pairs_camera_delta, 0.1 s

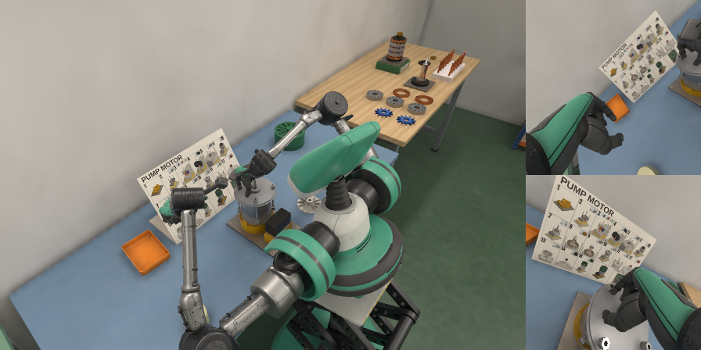R -71 56 1213, -2 76 65, -56 -55 62, 19, tips 15 23 124, 14 71 125, 6 43 74, -10 40 66, -21 39 59. L -215 141 942, 4 75 66, 63 50 -60, 14, tips 15 -27 124, 15 -68 126, 6 -44 74, -10 -40 66, -21 -40 59. Base. Camera 1056, -3 -75 -66

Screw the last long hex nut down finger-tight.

R: position x=-2 y=+5 z=-5 rotation rx=-0.1 ry=-0.2 rz=-0.1 grip=-2 thumb thumb_x=+0 thumb_y=+0 thumb_z=+0 index index_x=+1 index_y=-5 index_z=-1 middle middle_x=+0 middle_y=+0 middle_z=+0 ring ring_x=+0 ring_y=+0 ring_z=+0 little little_x=+1 little_y=+0 little_z=+0 | L: position x=+0 y=+0 z=+0 grip=+1 thumb thumb_x=+0 thumb_y=+0 thumb_z=+0 index index_x=+0 index_y=+0 index_z=+0 middle middle_x=+0 middle_y=+0 middle_z=-1 ring ring_x=+0 ring_y=+0 ring_z=+0 little little_x=+0 little_y=+0 little_z=+0 | base forward=+0 left=+0 turn_left=+0.0
